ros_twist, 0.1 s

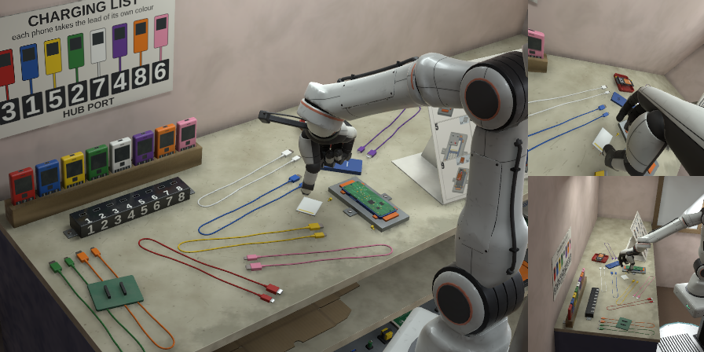R 509 -257 77, 0 -1 -100, 33 -94 1, 37, tips 22 26 170, 21 106 166, 9 62 105, -14 57 94, -30 55 84. Camera -144 1156 1139, 39 -72 -57, -85 -52 8

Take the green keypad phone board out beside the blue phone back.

twist: {linear: {x: 0.000, y: 0.000, z: 0.000}, angular: {x: 0.00, y: 0.00, z: 0.00}}
gripper: {position: 0.032}
thumb: {thumb_x: -0.008, thumb_y: -0.123, thumb_z: -0.019}
index: {index_x: -0.010, index_y: 0.118, index_z: 0.024}
middle: {middle_x: -0.010, middle_y: 0.000, middle_z: 0.030}
ring: {ring_x: -0.010, ring_y: 0.000, ring_z: 0.030}
little: {little_x: 0.000, little_y: 0.000, little_z: 0.030}
